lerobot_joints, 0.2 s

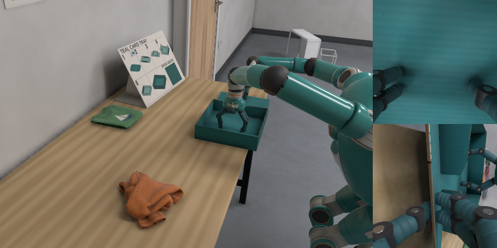R joints 64 80 -30 78 143 -78 -84, 545 -284 846, 2 88 -47, 1 47 88, 0, tips 0 -8 145, 12 7 146, -12 7 146. L joints 143 34 -111 78 -59 69 61, 553 -16 819, 0 0 -100, 100 -2 0, 74, tips 0 46 146, 12 -45 146, -12 -45 146. Torso joints 324. Base. Camera 383 1286 1548, 24 -84 -48, -96 -29 3
{"right_j1.pos": 64.4, "right_j2.pos": 80.5, "right_j3.pos": -30.1, "right_j4.pos": 78.4, "right_j5.pos": 143.4, "right_j6.pos": -78.2, "right_j7.pos": -84.4, "right_grip.pos": 0, "right_thumb_x.pos": 0.0, "right_thumb_y.pos": -7.7, "right_thumb_z.pos": 144.8, "right_index_x.pos": 11.5, "right_index_y.pos": 6.8, "right_index_z.pos": 146.4, "right_middle_x.pos": -11.5, "right_middle_y.pos": 6.7, "right_middle_z.pos": 146.0, "left_j1.pos": 142.8, "left_j2.pos": 34.1, "left_j3.pos": -110.7, "left_j4.pos": 77.9, "left_j5.pos": -58.8, "left_j6.pos": 68.7, "left_j7.pos": 61.0, "left_grip.pos": 59, "left_thumb_x.pos": 0.0, "left_thumb_y.pos": 46.4, "left_thumb_z.pos": 145.6, "left_index_x.pos": 11.5, "left_index_y.pos": -45.1, "left_index_z.pos": 146.0, "left_middle_x.pos": -11.5, "left_middle_y.pos": -45.2, "left_middle_z.pos": 146.1, "t1.pos": 323.9, "forward.pos": 0.0, "left.pos": 0.0, "turn_left.pos": 0.0}

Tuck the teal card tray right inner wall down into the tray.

{"right_j1.pos": 64.4, "right_j2.pos": 80.4, "right_j3.pos": -30.1, "right_j4.pos": 78.3, "right_j5.pos": 143.3, "right_j6.pos": -78.3, "right_j7.pos": -84.4, "right_grip.pos": 0, "right_thumb_x.pos": 0.0, "right_thumb_y.pos": 11.4, "right_thumb_z.pos": 134.5, "right_index_x.pos": 11.5, "right_index_y.pos": -8.4, "right_index_z.pos": 139.2, "right_middle_x.pos": -11.5, "right_middle_y.pos": -7.0, "right_middle_z.pos": 139.5, "left_j1.pos": 142.6, "left_j2.pos": 33.9, "left_j3.pos": -110.9, "left_j4.pos": 78.1, "left_j5.pos": -59.1, "left_j6.pos": 68.3, "left_j7.pos": 61.3, "left_grip.pos": 59, "left_thumb_x.pos": 0.0, "left_thumb_y.pos": 46.1, "left_thumb_z.pos": 145.5, "left_index_x.pos": 11.5, "left_index_y.pos": -45.1, "left_index_z.pos": 147.0, "left_middle_x.pos": -11.5, "left_middle_y.pos": -45.0, "left_middle_z.pos": 146.2, "t1.pos": 323.8, "forward.pos": 0.0, "left.pos": 0.0, "turn_left.pos": 0.0}
